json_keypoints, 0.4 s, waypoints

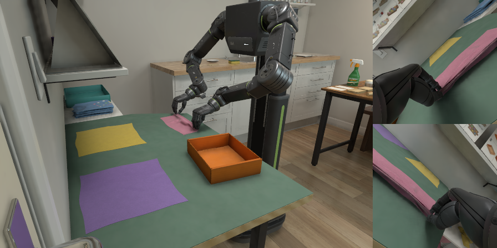R 424 -117 20, 34 1 -94, 94 4 34, 0, tips 14 30 103, 17 43 105, 3 38 105, -11 38 102, -23 40 92. L 421 100 21, 35 0 -94, -94 0 -35, 0, tips 14 -28 104, 18 -41 105, 4 -37 105, -10 -38 103, -23 -40 92. Base. Camera 876 1014 435, -38 -85 -37, -91 41 -1
{"right": {"points": [383.2, -118.3, 132.4, 414.9, -117.5, 16.3, 433.7, -116.7, 23.1], "thumb": [14.4, 29.6, 103.3], "index": [16.6, 42.6, 104.9], "middle": [2.6, 38.2, 105.1], "ring": [-10.9, 38.0, 101.9], "little": [-22.8, 39.7, 91.8]}, "left": {"points": [379.3, 99.7, 133.2, 411.4, 99.8, 17.1, 430.1, 99.8, 24.1], "thumb": [13.7, -28.2, 103.6], "index": [17.9, -40.6, 105.0], "middle": [4.0, -37.3, 105.0], "ring": [-10.4, -37.8, 102.5], "little": [-22.8, -39.7, 92.1]}, "base": [0.0, 0.0, 0.000]}

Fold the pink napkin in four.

{"right": {"points": [382.9, -119.1, 134.5, 414.6, -118.3, 18.4, 433.3, -117.6, 25.2], "thumb": [15.9, 52.6, 92.8], "index": [16.5, 31.1, 98.9], "middle": [4.2, 33.7, 101.4], "ring": [-11.4, 41.5, 102.4], "little": [-23.8, 42.1, 92.3]}, "left": {"points": [379.7, 100.4, 135.0, 412.1, 100.6, 19.1, 430.9, 100.7, 26.0], "thumb": [15.7, -52.7, 93.1], "index": [16.1, -27.6, 98.3], "middle": [4.1, -33.1, 101.5], "ring": [-10.9, -41.8, 103.0], "little": [-23.4, -41.7, 92.1]}, "base": [0.0, 0.1, 0.000]}
